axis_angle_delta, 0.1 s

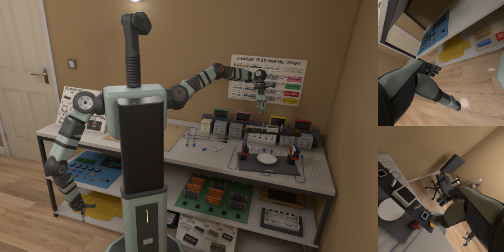R 50 -709 1106, 0 -2 -100, -90 44 -1, 35, tips 13 16 104, 19 63 105, 5 63 106, -8 34 56. L 167 302 528, 1 -1 -100, -100 0 -1, 81, tips 13 10 103, 18 -89 104, 3 -90 105, -11 -90 102. Base. Camera -1144 174 1620, 86 -32 -40, -34 -94 3

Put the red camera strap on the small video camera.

right position: 0.0 0.1 0.1; rotation: -0.93 0.33 0.16 0.1; gripper: 3.4; thumb: 0.0 0.0 0.0; index: 0.0 -0.1 0.0; middle: 0.0 0.0 0.0; ring: 0.0 -0.1 -0.1
left position: 0.0 0.0 0.0; rotation: -0.96 0.29 0.01 0.1; thumb: 0.0 0.0 0.0
base: 0.0 0.2 0.0
